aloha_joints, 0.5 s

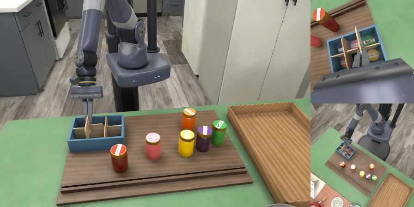R joints 49 39 114 102 18 50, 404 -288 99, 55 -17 -82, -29 -96 1, 3. Torso joints 496. Base. Camera 1136 -314 662, -75 31 -58, 38 93 0
[0.848, 0.679, 1.986, 1.783, 0.314, 0.877, 0.03, 0.496, 0.000, 0.000, 0.000]

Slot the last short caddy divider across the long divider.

[0.849, 0.750, 1.979, 1.955, 0.330, 0.688, 0.00, 0.496, 0.000, 0.000, 0.000]
